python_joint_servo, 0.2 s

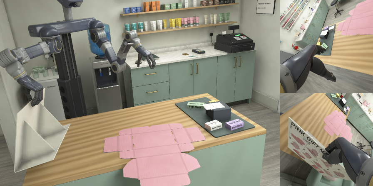R joints 65 90 -73 29 97 -97 -87, 462 -605 1158, -16 -20 -97, 60 76 -26, 0, tips 16 40 124, 20 52 125, 4 51 124, -12 48 122, -27 48 109. L joints -1 43 -3 97 -1 -103 4, 561 167 1150, 0 0 -100, -100 0 0, 96, tips 15 12 123, 21 -106 124, 4 -106 125, -13 -107 122, -28 -104 102. Torso joints 729. Base. Camera 1522 -1089 1555, -59 72 -35, 79 61 -8
right.servo_j([1.139, 1.569, -1.271, 0.502, 1.694, -1.692, -1.512])
right.gripper.move(0.000)
right.move_thumb(0.016, 0.040, 0.124)
right.move_index(0.020, 0.052, 0.125)
right.move_middle(0.004, 0.051, 0.124)
right.move_ring(-0.012, 0.048, 0.122)
right.move_little(-0.027, 0.048, 0.109)
left.servo_j([-0.026, 0.746, -0.059, 1.701, -0.010, -1.801, 0.078])
left.gripper.move(0.096)
left.move_thumb(0.015, 0.012, 0.123)
left.move_index(0.021, -0.106, 0.124)
left.move_middle(0.004, -0.106, 0.125)
left.move_ring(-0.013, -0.107, 0.122)
left.move_little(-0.028, -0.104, 0.102)
torso.move(0.729)
base.move(0.000, 0.000, 0.000)

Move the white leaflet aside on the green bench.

right.servo_j([1.139, 1.570, -1.271, 0.502, 1.694, -1.692, -1.511])
right.move_thumb(0.016, 0.076, 0.103)
right.move_index(0.019, 0.028, 0.112)
right.move_middle(0.005, 0.044, 0.120)
right.move_ring(-0.011, 0.043, 0.120)
right.move_little(-0.027, 0.049, 0.109)
